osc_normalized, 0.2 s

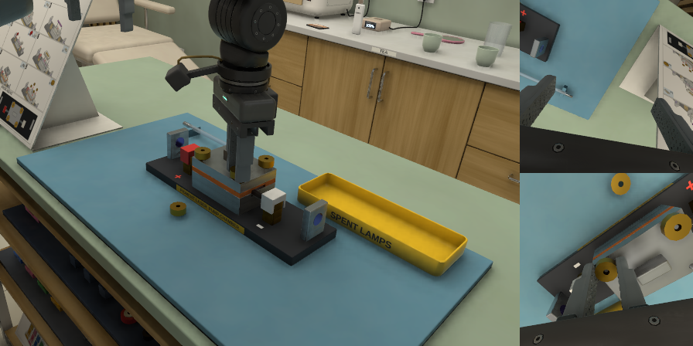R 552 -259 949, 0 1 -100, 61 79 1, 24. L 626 70 1098, 0 0 -100, 0 100 0, 110. Camera 50 -554 1258, 78 40 -48, 49 -87 7

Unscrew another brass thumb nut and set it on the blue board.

[0.000, 0.000, 0.000, 0.000, 0.000, -0.351, 0.30, 0.000, 0.000, 0.000, 0.000, 0.000, 0.000, -1.00]
